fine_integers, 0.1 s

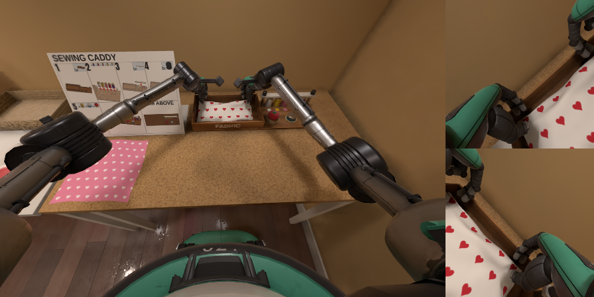R 705 -135 860, 13 -1 -99, 96 23 12, 19, tips 15 30 124, 24 64 126, 6 64 125, -10 40 66, -22 39 60. L 706 65 861, 13 0 -99, -98 13 -13, 19, tips 15 -30 124, 24 -64 126, 6 -63 125, -10 -40 66, -22 -39 59. Base. Camera 126 -3 1294, 57 -2 -82, -4 -100 0
70479,-13532,85956,18780,23826,1140,1922,1497,2984,12442,2360,6395,12573,633,6417,12531,-996,3997,6586,-2157,3922,5967,70613,6512,86076,-20088,22815,-1279,1858,1497,-2993,12421,2371,-6370,12566,597,-6333,12544,-994,-4022,6601,-2169,-3946,5949,0,0,0

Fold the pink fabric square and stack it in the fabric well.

70405,-13631,87607,18884,23743,1130,1938,1465,2964,12482,2362,6387,12574,635,6397,12523,-1000,3984,6584,-2149,3949,5943,70543,6514,87727,-20086,22817,-1276,1819,1503,-3082,12428,2398,-6453,12614,600,-6352,12551,-994,-4022,6609,-2124,-3955,5880,19,1,-2
